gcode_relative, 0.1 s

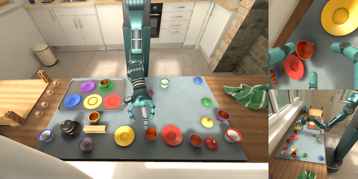R 684 23 104, 52 9 -85, -84 -15 -53, 78, tips 0 -47 152, 41 24 152, -41 23 152. Base. Camera 947 -1 628, -66 -3 -75, -1 100 -4

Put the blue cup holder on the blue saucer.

G91 G1 X8.1 Y21.7 Z0.6 A0.1 B0.0 C2.0 S78.5
